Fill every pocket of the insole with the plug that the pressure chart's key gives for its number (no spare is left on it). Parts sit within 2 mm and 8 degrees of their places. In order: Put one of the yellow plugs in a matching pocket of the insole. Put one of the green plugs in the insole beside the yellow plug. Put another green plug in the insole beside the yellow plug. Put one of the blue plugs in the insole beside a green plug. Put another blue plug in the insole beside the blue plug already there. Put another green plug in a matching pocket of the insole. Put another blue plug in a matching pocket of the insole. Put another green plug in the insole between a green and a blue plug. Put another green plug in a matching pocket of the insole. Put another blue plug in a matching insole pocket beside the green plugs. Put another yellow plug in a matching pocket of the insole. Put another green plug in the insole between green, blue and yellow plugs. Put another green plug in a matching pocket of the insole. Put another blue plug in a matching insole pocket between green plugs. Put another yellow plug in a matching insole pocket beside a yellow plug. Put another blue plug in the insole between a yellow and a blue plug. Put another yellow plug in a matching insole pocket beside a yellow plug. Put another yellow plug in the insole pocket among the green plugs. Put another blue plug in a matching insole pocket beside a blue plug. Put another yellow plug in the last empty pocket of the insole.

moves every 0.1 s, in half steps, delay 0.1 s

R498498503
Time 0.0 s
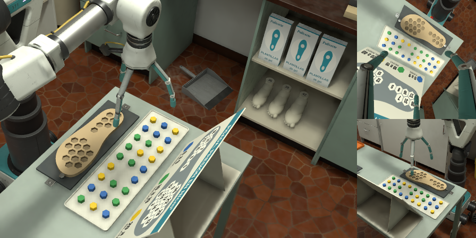C547 R489725467500600500551500586175t500404700i583548700m417548700e419665410

hold
R501500503
R501500503e498498499
Re496492500
Re496490500
Re497490498
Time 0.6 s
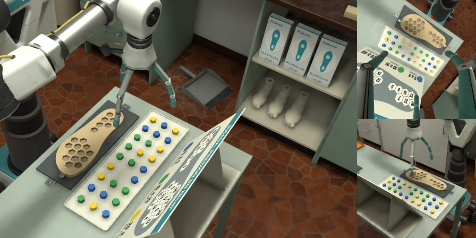C547 R490725467500600500551500586175t500404700i583548700m417548700e419664410

hold
Re496486500
Re494484498
Re493476500
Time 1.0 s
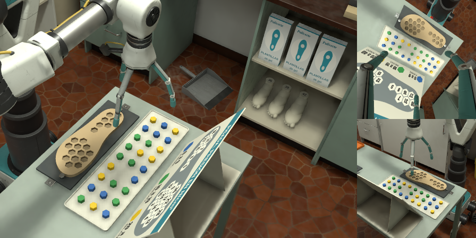C547 R489725467500600500551500586175t500404700i583548700m417548700e419662410

Re494482498
Re494482498
Re497482498
Re497480498
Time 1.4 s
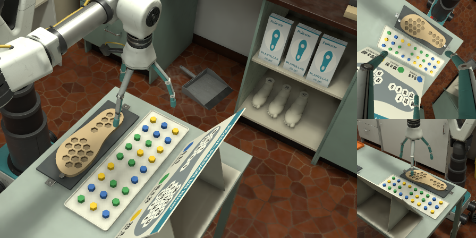C547 R490725467500600500551500586175t500404700i583548700m417548700e418658410

Re497476498
Re497474498
Re497474498
Re497474498
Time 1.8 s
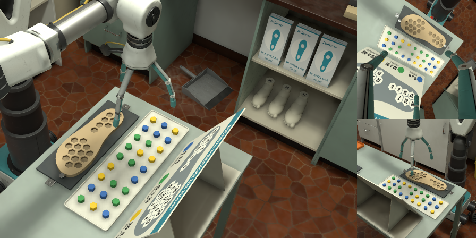C547 R489725467500600500551500586175t500404700i583548700m417548700e418653411

Re497476498
Re498476499
Re498476499
Re498478499
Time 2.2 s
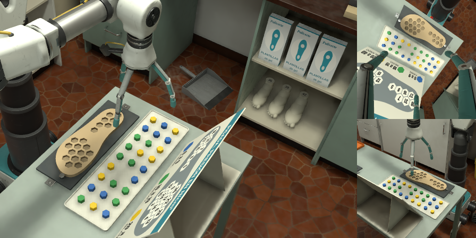C547 R489725467500600500551500586175t500404700i583548700m417548700e418648411

Re499480497
Re499480497
Re501476498
hold
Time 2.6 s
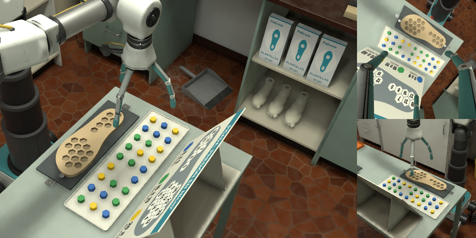C547 R489725467500600500551500586175t500404700i583548700m417548700e418644411

Re499484497
R498498503
Re498486499
R498496503e498492499
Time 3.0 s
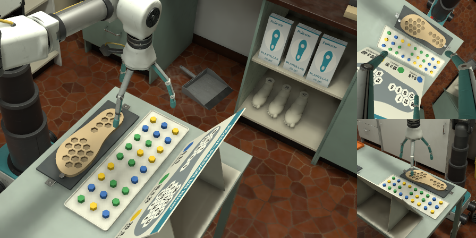C547 R490725467500600500551500586175t500404700i583548700m417548700e418640411

Re498494499
hold
hold
hold
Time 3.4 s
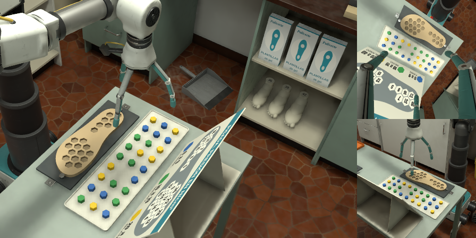C547 R489725467500600500551500586175t500404700i583548700m417548700e418639411

R501504503t500505500i496498500m504498500
R501512503500498500500t500510500i491495500m509495500
R500524504500496500500t500512500i490494500m510494500
R501536506500494500500t500511500i491495500m509494500
R501548506500494500500t500511500i491495500m509495500
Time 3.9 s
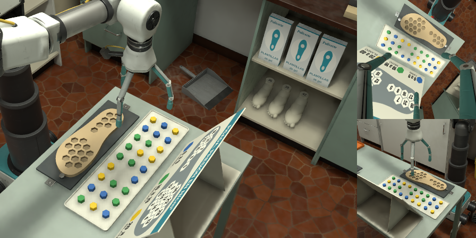C547 R490728467500600500549500587155t500416700i573542700m427542700e418640411

R504556505498494499500t500511500i491495500m510495500
R502558504498494499500t500511500i491495500m510495500
R502560504498494499500t500511500i491494500m509494500
R503560507500494500500t500511500i490494500m509494500
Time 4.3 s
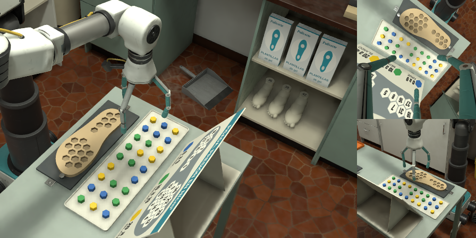C547 R490738468500600500546500589128t500431700i562536700m439535700e420646412

R501560506500494500500t500511500i490494500m510494500e504530505
R503560507500494500500t500511500i490495500m510495500e504526505
R502558504t500511500i490495500m510495500
R502560504498494499500t500511500i490494500m510494500
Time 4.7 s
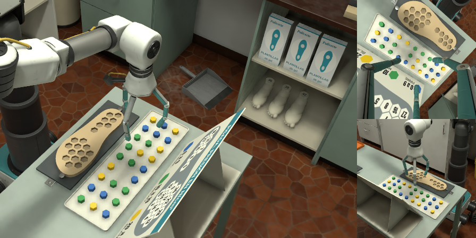C547 R491750468500600500542500591098t500445700i549528700m452528700e421652414

R502560504498494499500t500512500i490494500m510494500
R501560506501494498500t500512500i490494500m510494500
R501560506501494498500t500512500i490494500m510494500
R501560503500494500500t500512500i489494500m511494500
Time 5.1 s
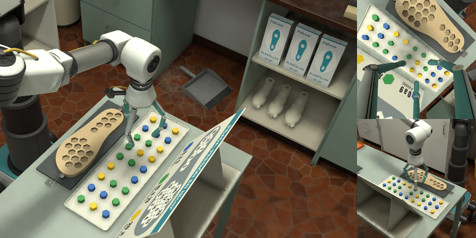C547 R491762469500600500539500592068t500461700i536521700m464521700e423658415

R501560503498494499500t500513500i489494500m511494500
R499552502498494499500t500506500i489494500m511494500
R501542503t500506500i495497500m505497500
R498528503500496500500i495497500m504497500e501512506
